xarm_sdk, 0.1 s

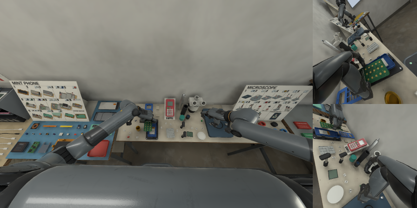R 417 -326 139, -1 1 -100, 83 56 0, 24, tips 17 19 107, 26 74 109, 6 44 75, -13 40 67. L 436 64 63, 1 -1 -100, -9 100 -1, 31, tips 17 -14 111, 27 -78 111, 6 -45 63, -13 -42 57. Base. Camera 122 1 757, 56 1 -83, 2 -100 0
right.set_servo_cartesian([417.1, -326.0, 139.2, -180.0, -0.9, 124.3])
right.set_gripper_position(211)
right.move_thumb(17.0, 18.5, 107.3)
right.move_index(26.4, 73.9, 109.4)
right.move_middle(5.6, 43.8, 75.0)
right.move_ring(-13.1, 40.1, 66.6)
left.set_servo_cartesian([436.1, 64.4, 63.1, -179.4, 0.3, -174.6])
left.set_gripper_position(273)
left.move_thumb(17.0, -14.1, 111.2)
left.move_index(26.8, -77.9, 110.9)
left.move_middle(5.6, -44.9, 63.5)
left.move_ring(-13.5, -42.2, 56.5)
base.move(0.0, 0.0, 0.0)

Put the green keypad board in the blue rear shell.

right.set_servo_cartesian([417.0, -326.2, 139.1, -180.0, -0.9, 124.4])
right.set_gripper_position(212)
right.move_thumb(16.9, 18.5, 107.2)
right.move_index(26.0, 73.3, 109.4)
right.move_middle(5.6, 43.9, 75.1)
right.move_ring(-13.3, 40.1, 66.7)
left.set_servo_cartesian([413.1, 41.7, 56.8, -179.5, 0.3, -174.3])
left.set_gripper_position(140)
left.move_thumb(18.0, -19.6, 110.3)
left.move_index(26.8, -73.4, 109.9)
left.move_middle(5.6, -45.0, 63.4)
left.move_ring(-13.4, -42.2, 56.4)
base.move(0.1, 0.0, 0.0)
